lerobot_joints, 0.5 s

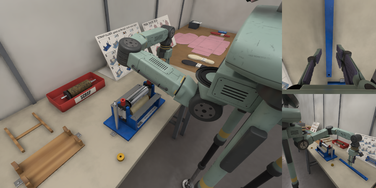R joints -9 105 89 102 75 88 -3, 588 -342 864, 0 0 -100, -100 1 0, 44. Torso joints 605. Base. Camera 195 463 1385, 44 -62 -65, -81 -59 3
{"j1.pos": -8.7, "j2.pos": 104.8, "j3.pos": 89.3, "j4.pos": 102.3, "j5.pos": 75.2, "j6.pos": 87.8, "j7.pos": -2.6, "grip.pos": 37, "t1.pos": 604.9, "forward.pos": 0.0, "left.pos": 0.0, "turn_left.pos": 0.0}

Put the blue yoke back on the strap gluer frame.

{"j1.pos": -8.7, "j2.pos": 102.6, "j3.pos": 92.1, "j4.pos": 103.4, "j5.pos": 78.1, "j6.pos": 85.3, "j7.pos": -3.3, "grip.pos": 37, "t1.pos": 604.9, "forward.pos": 0.0, "left.pos": 0.1, "turn_left.pos": 0.0}
